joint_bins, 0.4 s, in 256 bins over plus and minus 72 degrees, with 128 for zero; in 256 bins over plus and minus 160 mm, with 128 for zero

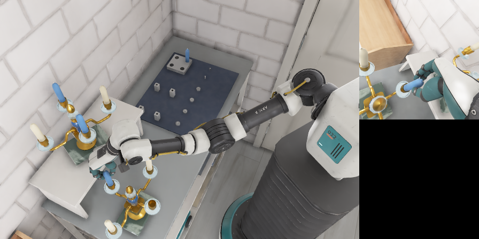R joints 60 11 54 0 -80 13, 685 -363 282, -1 5 -100, 94 -35 -3, 14, tips 15 31 125, 24 61 125, 6 60 125, -11 43 56, -22 42 51. Torso joints 458. Base. Camera 701 174 1272, -29 -50 -82, -86 51 -1

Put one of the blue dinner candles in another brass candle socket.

127 128 128 128 129 128 0 128 128 128 128 128 128 128 128 128 128 128 128 128 128 128 128 128 128 128
